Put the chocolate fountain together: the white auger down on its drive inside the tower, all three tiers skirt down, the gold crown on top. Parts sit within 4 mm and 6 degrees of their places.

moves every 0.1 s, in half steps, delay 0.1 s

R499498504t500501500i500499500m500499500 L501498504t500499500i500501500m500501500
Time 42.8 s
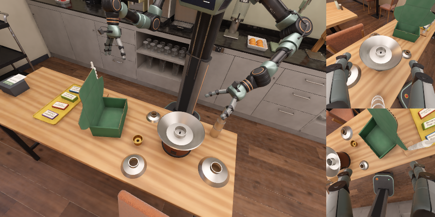C546 R445611455502595470425521563126t500425646i512574647m488574647e491588529 L578630385424560475468498595126t500575645i512426647m488426647e671558452

R486502510495496503500t500509500i500491500m500491500 L491500521502504499500t500491500i500509500m500509500
R464510522489492507500t500512500i500488500m500488500 L477506547506508500500t500488500i500512500m500512500
R447516535484488510500t500511500i500489500m500489500 L467510571509512502500t500489500i500511500m500511500
R437518542479482514500t500508499i500490499m500490499 L460512591511514501500t500491500i500511500m500511500
R437518544477480514500t500507500i500489500m500489500 L456514601508512498500t500493500i500511500m500511500
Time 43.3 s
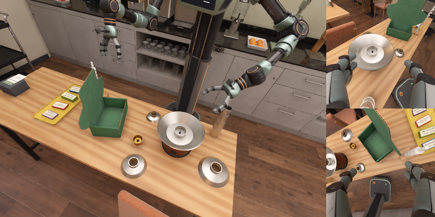C546 R435615460497592460418521553105t500438646i512560647m488560647e484590541 L571633400422561485476492597105t500562646i512439647m488439647e670563457

R441516543475480515500t500506500i500489500m500489500 L458516600505510497500t500494500i500511500m500511500
R447516541475480515500t500506500i500488500m500488500 L460518600501504498500t500494500i500504500m500504500
R451518540477478514500t500507500i500489500m500489500 L461518603496496499500t500494500i500504500m500504500
R455520539477478514500t500508500i500489500m500489500 L467510602490486503500t500493500i500504500m500504500
R456520538476482512500t500508500i500489500m500489500 L474502596487480506500t500501500
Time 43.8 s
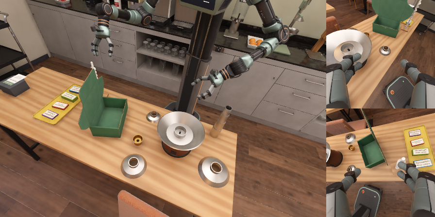C546 R420620470496580440407518531078t500448646i512543647m488543647e475589564 L561638427423561483474493596086t500553646i512450647m488450647e667576482

R456522538476484512500t500508500i500495500m500495500 L478500587487478506500t500502500i500501500m500501500
R456524538477484514500t500509500i500495500m500495500 L486498570490482503500t500498500i500501500m500501500
R456528538475482515500t500509500i500497500m500497500 L494498549494486500500t500492500i500506500m500506500
R462528535473484515500t500509500 L499498521t500498500i500501500m500501500
R470526527473486515500t500503499i500494499m500494499 Lt500496500i500503500m500503500
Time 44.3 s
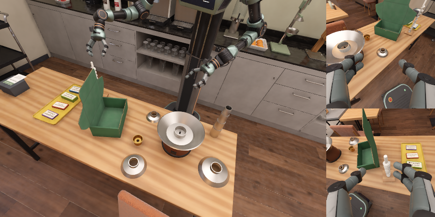C546 R408627481497564423401510512058t500460646i512536647m488536647e470584577 L557637443425558467460501592077t500549646i512454647m488454647e657580513

R482520517475486515500t500501500i500499500m500499500 Lt500501500i500498500m500498500
R490512511477486514500t500502500 Li500498500m500498500
R496506507480490511500
R501502502487494507500
R502498501495498503500
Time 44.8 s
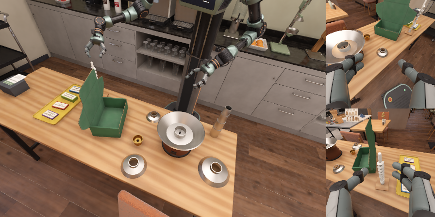C546 R405630483499548412400501501054t500464646i512534647m488534647e470584578 L557637443425558467460500592079t500549646i512453647m488453647e657580513

hold
hold
hold
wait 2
R504496501 L502498501
L504498501
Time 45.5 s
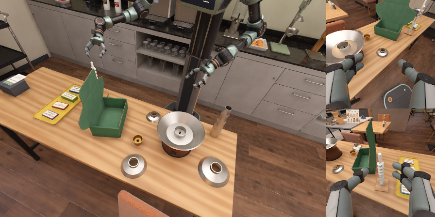C546 R405630483499547412400500501053t500464646i512535647m488535647e470584578 L557637443425558468460500592080t500549646i512453647m488453647e657579513

hold
L502498501
hold
hold
R502502501 L502504501
R502514501e500516500 L502514501e501516502
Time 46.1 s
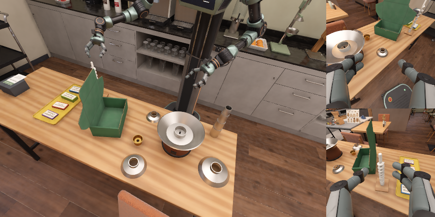C546 R405630483499547412400500501053t500464646i512535647m488535647e470584578 L558638443425558468460500592080t500549646i512453647m488453647e657579513

R502528501e500532500 L502528501e501532502
R502540499e499542498 L502540501e501542502
R502546499e501542496 L502548499e497544503
R502546501e501542496 L502550499e496544501
R502542501e499540498 L502542499e499542502
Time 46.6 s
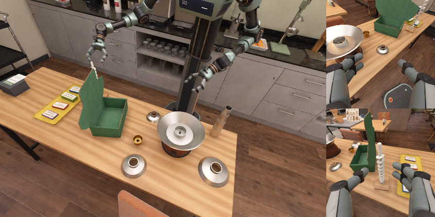C546 R405642483499547412400500501053t500464646i512535647m488535647e470594577 L558649443425558467460500592080t500549646i512453647m488453647e657590513

R502538501e499540498 L502536501e501540502
R502536501e500540500 L502538501e501540502
R502538501e500542500 L502540501e501542502
R502536501e500540500 L502536499e500540500
R502536499e500538500 L502536501e500538500
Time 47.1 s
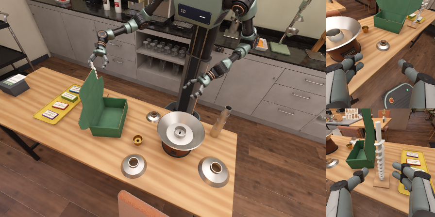C546 R405653484499547412400500501053t500464646i512535647m488535647e470605577 L558660443425558467460500592080t500549646i512453647m488453647e657601513

R502534499e500538500 L502536501e501538502
R502536501e500538500 L502538501e501540502
R502536501e500540500 L502538499e500540500
R502536501e500540500 L502536499e500540500
R502528501e499538504 L502528501e504536499
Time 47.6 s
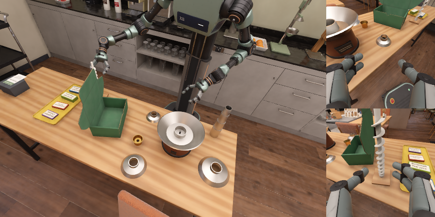C546 R405663483499547412400500501053t500464646i512535647m488535647e470616577 L558671443425558467460500592080t500549646i512453647m488453647e657612513

R502516501e498528507 L502518501e506526498
hold
hold
hold
hold
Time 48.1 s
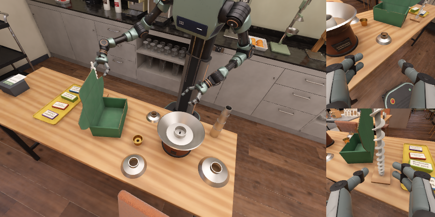C546 R405666484499547412400500501053t500464646i512535647m488535647e470620578 L558673443425558467460500592080t500549646i512453647m488453647e658615513

hold
R500508484
R501516467t500504500i500496500m500496500
R503520458498498501500t500505500i500495500m500495500
R501520458t500505500i500495500m500495500
R502520460t500506500i500494500m500494500
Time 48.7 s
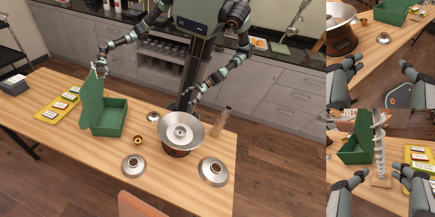C546 R405669476500546411400500500047t500467646i512531647m488531647e470621568 L558673443425558467460500592080t500549646i512453647m488453647e658615513

R502520460t500504499i500497499m500497499
R503518464t500510497i500492498m500492498
R502514470t500503499i500497499m500497499
R502506483t500506499i500495499m500495499
Rt500497502i500502501m500502501
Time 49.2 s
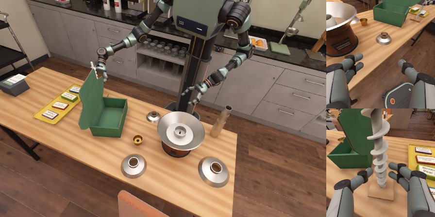C546 R405675467500546411400500500032t500476644i512524646m488524646e469620557 L558673443425558467460500592080t500549646i512453647m488453647e658615513

R502498501
Rt500501501i500498501m500498501
Rt500505500i500496500m500496500
hold
Rt500505500i500495500m500495500
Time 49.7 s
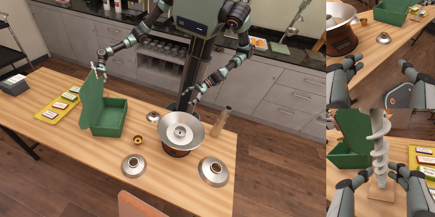C546 R405675466500547412400500500028t500477645i512523646m488523646e469620557 L558673443425558467460500592080t500549646i512453647m488453647e658615513

Rt500502500i500496500
Rt500499500i500496500m500501500
Rt500510497i500494498m500494498
Rt500520492i500488495m500487495
R501494502t500527487i500483493m500481493
